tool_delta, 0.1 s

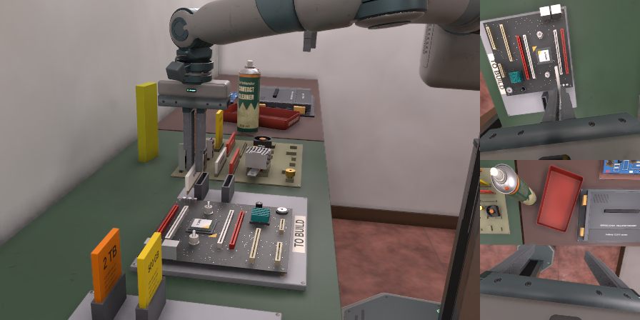R 247 140 1633, 0 100 0, 27 0 96, 128. L -79 307 852, 0 100 0, -99 0 14, 5. Base. Camera 411, 1 33 95, 100 -3 0

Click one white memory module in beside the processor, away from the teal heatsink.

R500500500 L564506501500501500495 B500500500
